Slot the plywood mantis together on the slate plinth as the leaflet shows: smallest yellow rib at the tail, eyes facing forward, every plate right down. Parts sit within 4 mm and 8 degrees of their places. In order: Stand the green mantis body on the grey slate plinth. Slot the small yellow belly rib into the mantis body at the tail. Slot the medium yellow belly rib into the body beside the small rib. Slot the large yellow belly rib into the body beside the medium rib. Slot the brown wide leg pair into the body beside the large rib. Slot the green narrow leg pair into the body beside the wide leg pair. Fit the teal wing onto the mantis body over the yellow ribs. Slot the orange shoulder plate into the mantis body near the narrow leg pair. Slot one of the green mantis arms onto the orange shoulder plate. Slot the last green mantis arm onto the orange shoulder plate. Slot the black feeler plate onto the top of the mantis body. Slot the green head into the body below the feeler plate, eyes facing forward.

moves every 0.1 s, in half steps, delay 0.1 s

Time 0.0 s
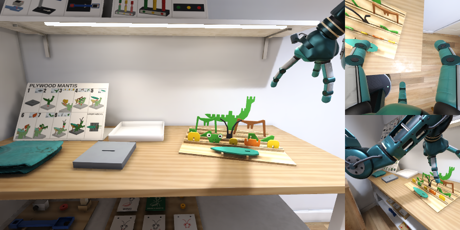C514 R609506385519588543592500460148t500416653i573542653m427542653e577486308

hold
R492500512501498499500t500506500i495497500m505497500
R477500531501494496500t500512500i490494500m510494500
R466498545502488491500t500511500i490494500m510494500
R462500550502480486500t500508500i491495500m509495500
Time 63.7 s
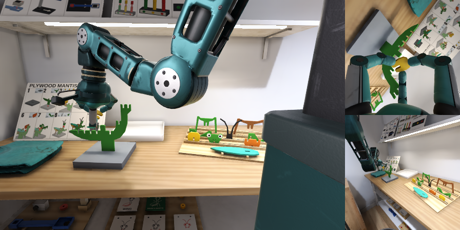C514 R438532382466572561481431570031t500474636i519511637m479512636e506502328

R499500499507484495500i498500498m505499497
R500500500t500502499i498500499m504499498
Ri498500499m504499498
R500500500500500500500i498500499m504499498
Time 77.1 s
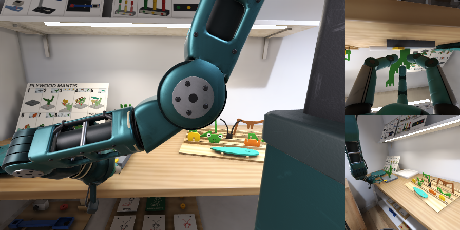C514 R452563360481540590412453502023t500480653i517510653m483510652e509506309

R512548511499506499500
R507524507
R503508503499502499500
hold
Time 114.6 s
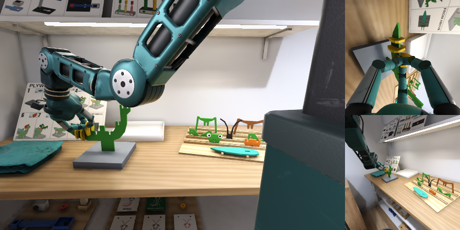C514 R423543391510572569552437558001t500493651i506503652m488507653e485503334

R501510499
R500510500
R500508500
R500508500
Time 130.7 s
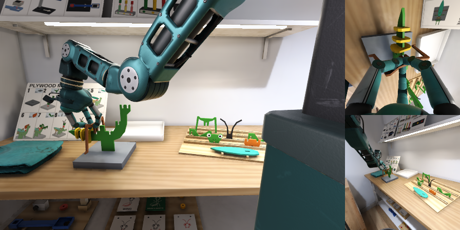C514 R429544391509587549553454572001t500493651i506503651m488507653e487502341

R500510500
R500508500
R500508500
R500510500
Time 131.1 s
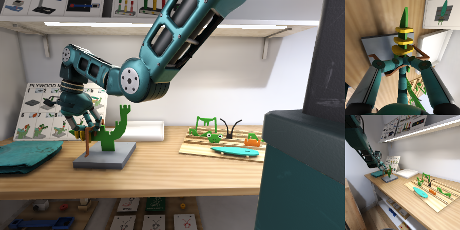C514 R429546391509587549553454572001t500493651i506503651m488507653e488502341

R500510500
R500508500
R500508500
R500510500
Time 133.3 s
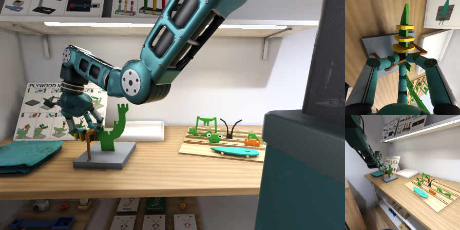C514 R429546390509587549553454572019t500483653i515509653m485509652e488503340

R518434516501510499500
R530436538504520498500
R542444561504528498500
R553454576504536498500
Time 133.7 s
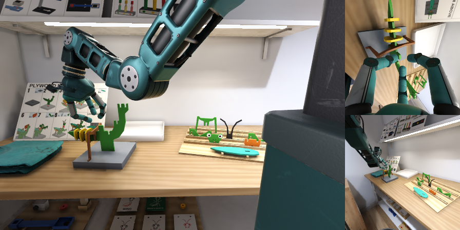C514 R433533393512586549557453568026t500479653i518511652m482511652e487501343

R561466581507540498500
R564474581507540498500
R567480578507540498500
R570484575508540497500
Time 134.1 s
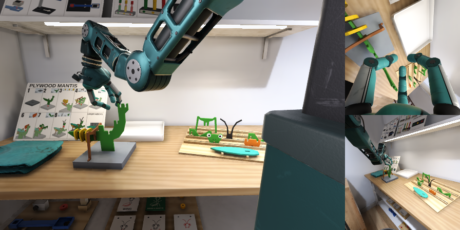C514 R445526409526584547572451548026t500479653i519511652m482511652e489497351

R574492571508538497500
R576494570508538500500
R581498569508540500500
R582500567510540498500
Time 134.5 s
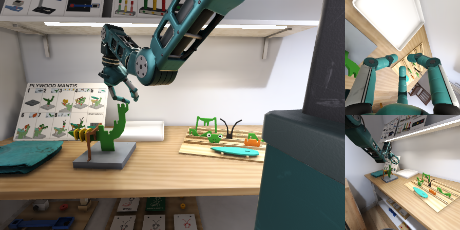C514 R461523424540581542582448524026t500479653i519511652m482511652e493494359

R586506563508538497500
R590512561510538498500
R594516557511538497500
R599520555511538497500
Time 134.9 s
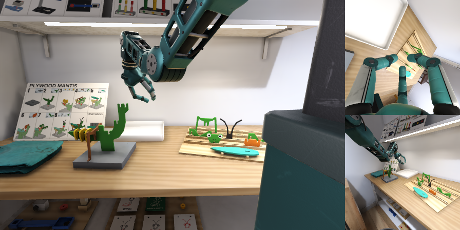C514 R479524437552579534584446497026t500479653i519511652m482511652e499492365

R600526551511538497500
R602530548511536497500
R604534541511534497500
R605536537510534495500
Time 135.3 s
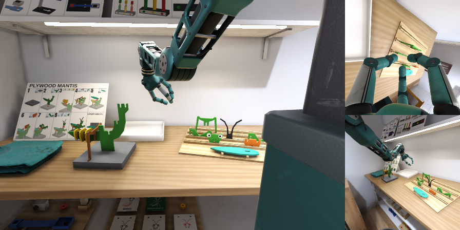C514 R500529447562575524578445470026t500479653i519511652m482511652e507492370

R605540531510532495500
R604542528513530495500
R598548520513526495500
R585548513510522495500
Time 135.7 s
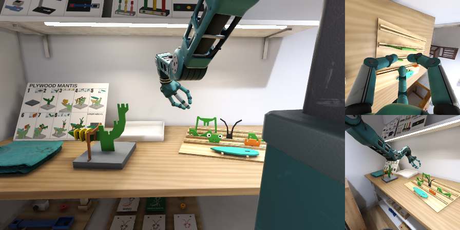C514 R522537453569572514567446449026t500479653i519511652m482511652e516492374

R565546509506516497500
R541540505504510498500
R520530502
hold
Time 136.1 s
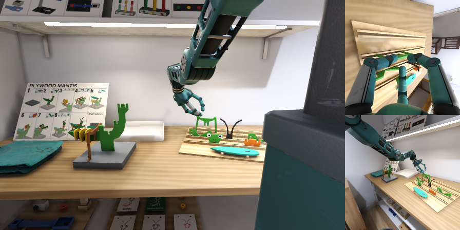C514 R537547455572569508558447438026t500479653i519511652m482511652e521492376

hold
hold
hold
R501508501501500499500
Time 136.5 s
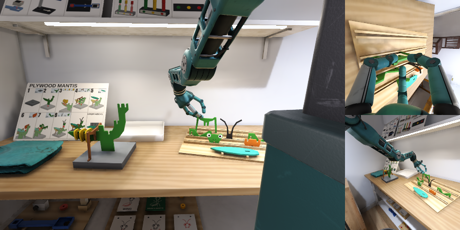C514 R538548455572569508558447438026t500479653i519511652m482511652e522492376

R504516501
R507520501
R509520502
R507516501
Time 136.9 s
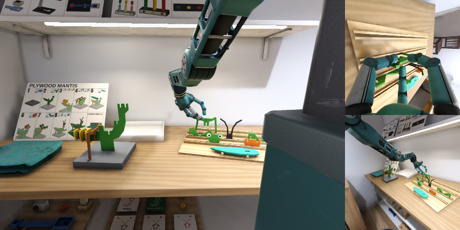C514 R539552456572569509558447438026t500479653i519511652m482511652e522491376

R504510501
R501504501
hold
R500500500
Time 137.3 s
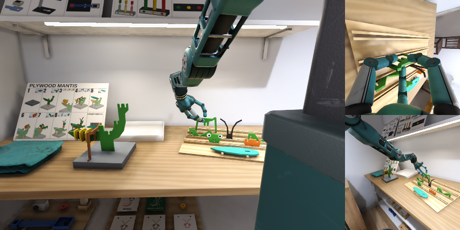C514 R540553456572569509558447438026t500479653i519511652m482511652e522491377

Rt500503500i498499500m502499500
Rt500505500i497498500m504498500
Rt500505500i497498500
Rt500505500i496498500m504498500
Rt500505500i496498500m504498500
Rt500505500i496498500m504498500
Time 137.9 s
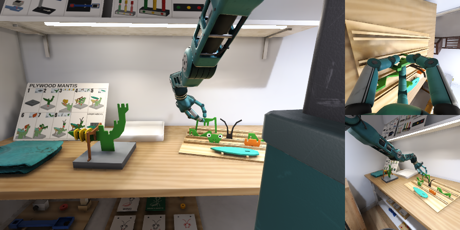C514 R540554456572569509558447438017t500485653i515509652m485508652e522491377

Rt500505500i496498500m504498500
Rt500500499i496498501m500500499
Rt500499499i496498500m500500499
Ri495497500
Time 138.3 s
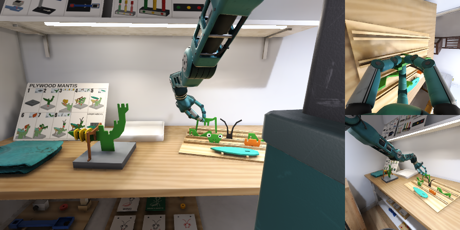C514 R540554456572569509558447438010t500488653i511506653m487507653e522491377

Rt500504499i495497497m505497498
Rt500511495i488493492m514492493
Rt500516492i482490486m521488487
Rt500514492i481489486m522487486
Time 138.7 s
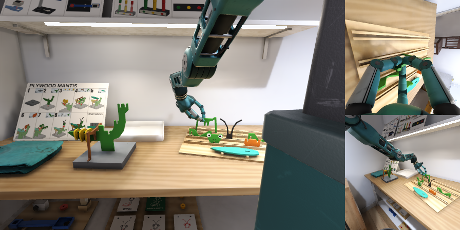C514 R540554456572569509558447438005t500491651i507504652m487507652e522491377

Ri482490487
R500492503
R499484501
R500472500
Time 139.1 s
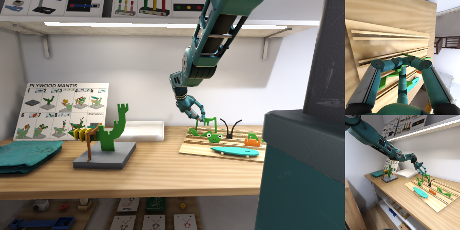C514 R540553456572569508558447438002t500493650i506503651m488507652e522490377

R499466499
R490460493500496500500
R475458485499492499500
R448458479497484497500
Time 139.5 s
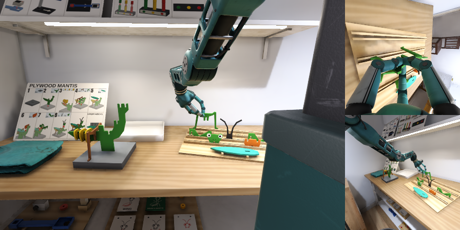C514 R539546456572569509558448438002t500493650i506503650m488507652e522493375

R425460475494476497500
R407466471493470499500
R400470467493468499500
R397474465493464499500
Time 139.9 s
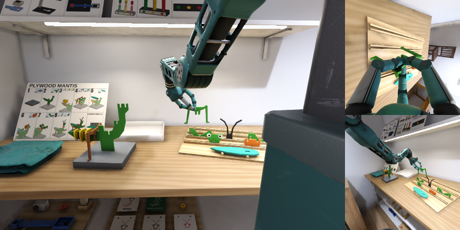C514 R525538451570569519567445450002t500493650i506503650m488507652e517498369

R398476463494464497500
R411478464496468499500
R426484468496472499500
R458490480496484499500
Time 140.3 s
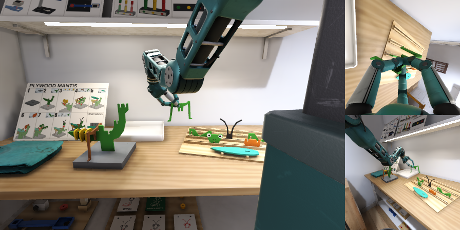C514 R504533444564569533577443470002t500493650i506503650m488507652e509501363

hold
R500500500
hold
hold
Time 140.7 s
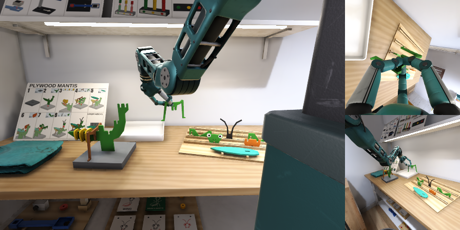C514 R498532442562569537578442477002t500493650i506503650m488507652e507501362

R500492500e500494500
R500478500e500480500
R499462501e500466500
R500450500e500458500
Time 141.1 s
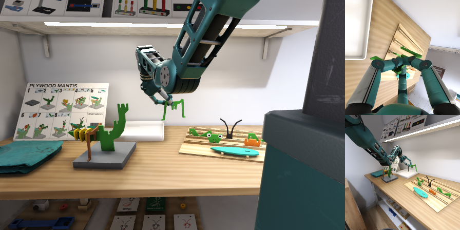C514 R498530442562569536578442477002t500493650i506503650m488507652e507499362

R500448500e500456500
R500452500e500456500
R500458500500500500500e501458499
R500460500e501458499
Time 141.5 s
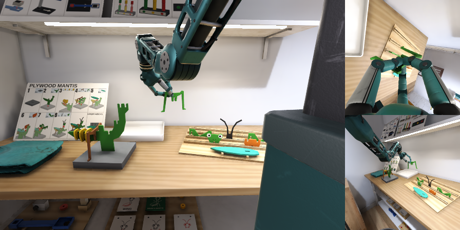C514 R498519442562569537578442477002t500493650i506503650m488507652e507488362

R500456500e501458499
R500458500e500458500
R500458500e500458500
R500460500e501458499
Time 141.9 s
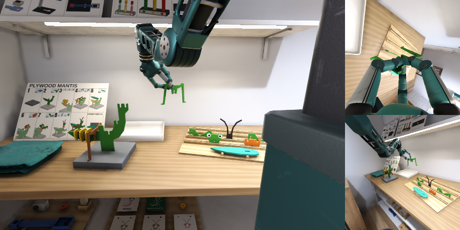C514 R498511442562569537578442477002t500493650i506503650m488507652e507482362

R500458500e501458499
R500466500e503460497
R500478500e503468497
hold
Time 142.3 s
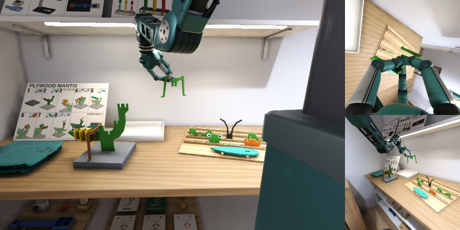C514 R498503442562569537578442477002t500493650i506503650m488507652e507473362

hold
hold
hold
hold
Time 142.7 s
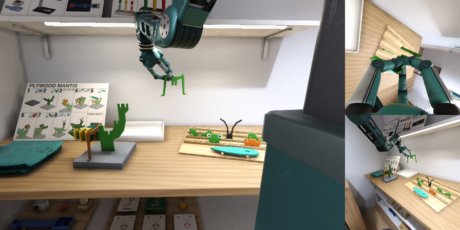C514 R498502442562569537578442477002t500493650i506503650m488507652e507471362

R475492485500490500500
R448488471497478500500
R426484456496468499500
R419482450496464496500
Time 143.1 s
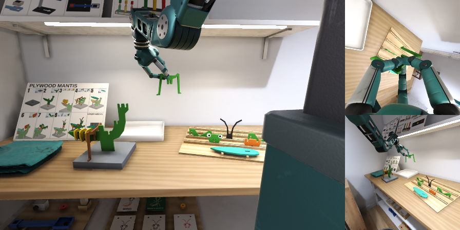C514 R491500438558570542580442485002t500493650i506503650m488507652e506472360

R416482444497462497500
R420482442496464499500
R425484439496464499500
R430486438497464497500
